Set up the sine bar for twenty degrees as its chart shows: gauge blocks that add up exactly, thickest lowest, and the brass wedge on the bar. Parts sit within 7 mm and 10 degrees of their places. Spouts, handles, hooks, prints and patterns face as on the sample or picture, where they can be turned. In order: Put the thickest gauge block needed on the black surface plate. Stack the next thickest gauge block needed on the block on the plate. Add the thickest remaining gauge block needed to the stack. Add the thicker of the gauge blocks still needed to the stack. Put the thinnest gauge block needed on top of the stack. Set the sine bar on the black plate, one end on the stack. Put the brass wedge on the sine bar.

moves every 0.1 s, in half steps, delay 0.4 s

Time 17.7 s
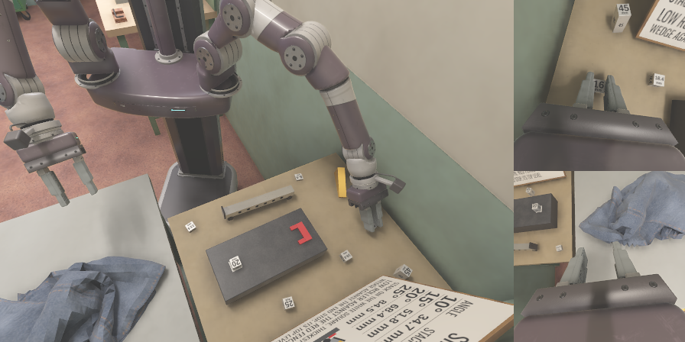C554 R411626319535574443414500449046e385530397 L586667326533576444414500449021e527574387

L399476469
L395486468500502500500
L392488468
L392488468
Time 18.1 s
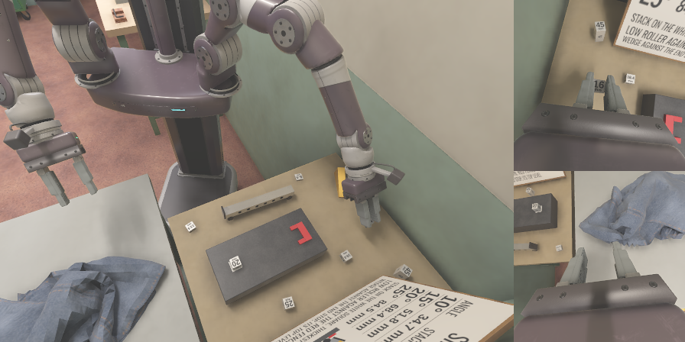C554 R411626319535574443414500449046e385530397 L574654322532576444413500451021e518562387

L392488468499504501500
L390488467
L392490468
L392490468
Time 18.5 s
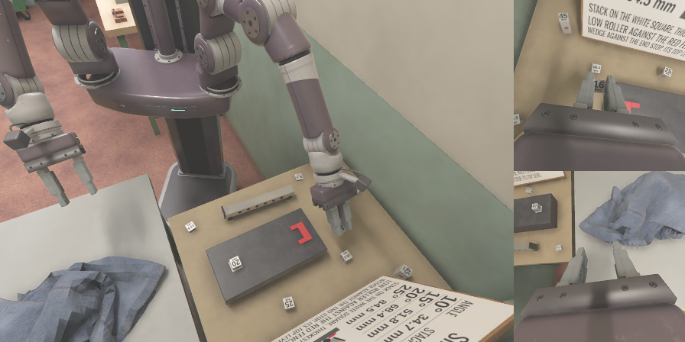C554 R411626319535574443414500449046e386530397 L553652315532576444413501451021e504561387

L390488467500502500500
L392490468
L395490468
L395490468499504501500
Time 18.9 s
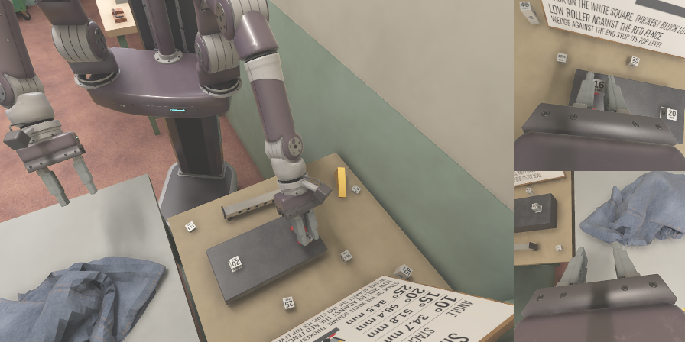C554 R411626319535574443414500449046e386530397 L530650308531576443412500452021e492561388

L399490469
L415494476
L433502483
L463510489
